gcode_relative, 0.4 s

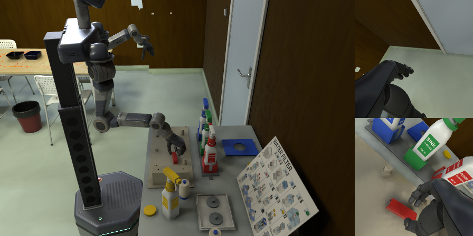R 397 -326 53, -12 1 -99, 98 -13 -12, 30, tips 15 24 124, 23 69 125, 6 69 125, -10 41 65, -21 39 59. L 412 500 313, 0 0 -100, -79 -62 0, 96, tips 15 12 123, 21 -106 124, 4 -106 125, -13 -107 122, -28 -104 102. Base. Camera 104 -1419 986, 23 82 -53, 96 -27 0

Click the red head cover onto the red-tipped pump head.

T1 G91 G1 X-0.4 Y0.7 Z-22.8 A0.0 B0.0 C0.0 S28.8
T1 M100 (thumb) -0.8 1.9 0.0
T1 M100 (index) 0.0 -1.7 0.0
